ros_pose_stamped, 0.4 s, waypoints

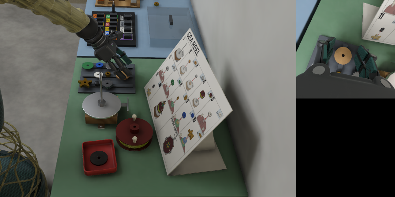R 611 295 53, 58 18 -79, 30 -95 1, 67. Camera 926 -758 881, -15 73 -67, 97 25 6
pose: {position: {x: 0.6114, y: 0.2949, z: 0.0525}, orientation: {x: -0.936, y: -0.145, z: -0.319, w: 0.045}}
gripper: {position: 0.0669}

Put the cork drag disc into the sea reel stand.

pose: {position: {x: 0.6113, y: 0.2951, z: 0.0425}, orientation: {x: -0.936, y: -0.144, z: -0.319, w: 0.045}}
